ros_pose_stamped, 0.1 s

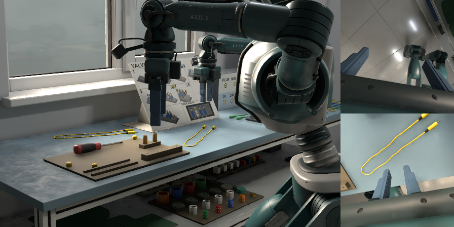R 248 -451 150, 0 0 -100, -64 -77 0, 27. L 348 370 259, 0 0 -100, 0 -100 0, 110. Base. Camera 246 1385 475, 7 -98 -21, -100 -8 1
right_pose: {position: {x: 0.2480, y: -0.4510, z: 0.1504}, orientation: {x: -0.941, y: 0.339, z: -0.001, w: 0.001}}
right_gripper: {position: 0.0269}
left_pose: {position: {x: 0.3475, y: 0.3700, z: 0.2594}, orientation: {x: -1.000, y: -0.001, z: 0.000, w: 0.001}}
left_gripper: {position: 0.1100}
base: {forward: 0.0000, left: 0.0000, turn_left: 0.000}

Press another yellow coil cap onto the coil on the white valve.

right_pose: {position: {x: 0.2869, y: -0.3998, z: 0.1512}, orientation: {x: -0.941, y: 0.338, z: -0.001, w: 0.003}}
left_pose: {position: {x: 0.3476, y: 0.3699, z: 0.2588}, orientation: {x: -1.000, y: -0.001, z: 0.000, w: 0.000}}
